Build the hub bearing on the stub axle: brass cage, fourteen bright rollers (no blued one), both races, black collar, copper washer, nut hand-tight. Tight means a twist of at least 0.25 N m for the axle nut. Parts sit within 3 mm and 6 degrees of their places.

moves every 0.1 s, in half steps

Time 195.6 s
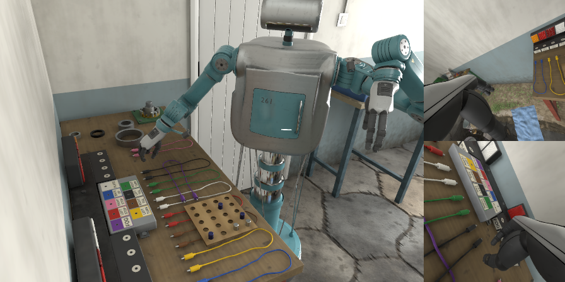C529 R444666509480595522425500434012t515527624i515566625m507543574e474641587 L605591428500600500530500595096t515512623i521394624m504394625e668587467

R559502400498468499500
R564500404497468497500
R568500407497468497500
R571502408499468498500
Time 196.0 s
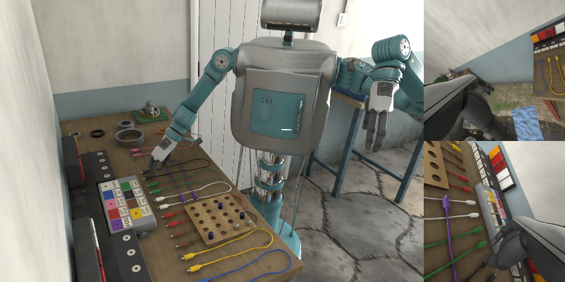C529 R458667489476596516443499418012t515527624i515566625m507543574e474644571 L605591428500600500530500595096t515512623i521394624m504394625e668587467

R573502410499470498500
R576502413496470499500
R578502416496470499500
R581502419499470498500
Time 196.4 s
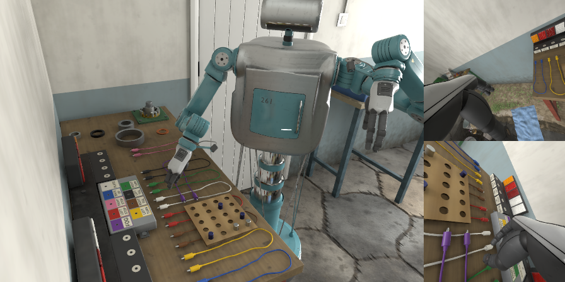C529 R474667470473596510462499408012t515527624i515566625m507543574e479646556 L605591428500600500530500595096t515512623i521394624m504394625e668587467

R584500422499470498500
R588500423499470498500
R589502427498470499500
R590502430496470499500e533490443
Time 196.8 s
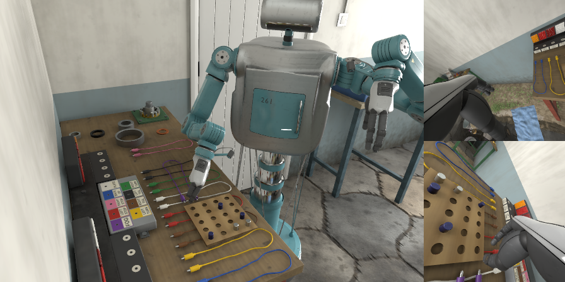C529 R493667453472596503483499401012t515527624i515566625m507543574e487645542 L605591427500600500530500595096t515512623i521394624m504394625e668587467

R592502430497472497500e534486445
R594502433499472498500e537484444
R595504435499472498500e527476441
R591506442498474499500e525474447
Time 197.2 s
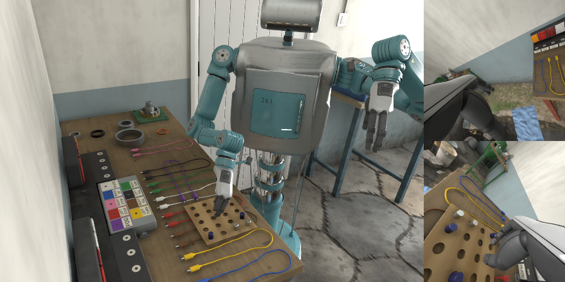C529 R513668438473596497504498400012t515527624i515566625m507543574e494641529 L605591427500600500530500596096t515512623i521394624m504394625e668587467

R578506451498478499500
R560506465499484498500
R537506479499490498500
R517506490
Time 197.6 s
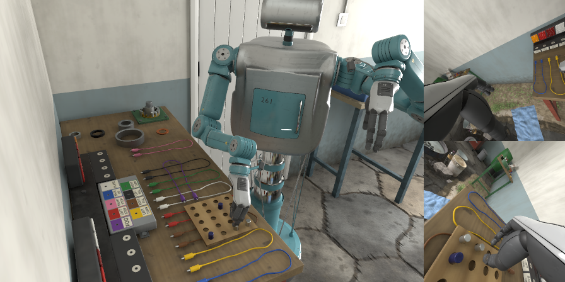C529 R524670432474596494514497401012t515527624i515566625m507543574e500638522 L605591427500600500530500595096t515512623i521394624m504394625e668587467

R505502497498498499500
R500500500
hold
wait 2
R504510501
